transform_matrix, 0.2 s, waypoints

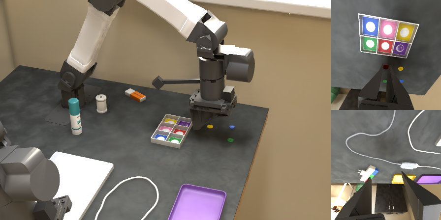R 341 -307 125, 37 8 -93, -32 95 -5, 75. L 416 286 36, 8 0 -100, 1 100 0, 14. Camera 763 -764 820, -31 77 -56, 93 38 0
right matrix: -0.873 -0.322 0.365 0.341 -0.316 0.945 0.079 -0.307 -0.370 -0.047 -0.928 0.125; gripper: 0.075
left matrix: -0.997 0.012 0.082 0.416 0.011 1.000 -0.004 0.286 -0.082 -0.003 -0.997 0.036; gripper: 0.014

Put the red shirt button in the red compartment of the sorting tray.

right matrix: -0.873 -0.323 0.365 0.341 -0.317 0.945 0.079 -0.307 -0.371 -0.047 -0.928 0.125
left matrix: -0.993 0.001 0.114 0.394 0.000 1.000 -0.006 0.282 -0.114 -0.006 -0.993 0.045; gripper: 0.012
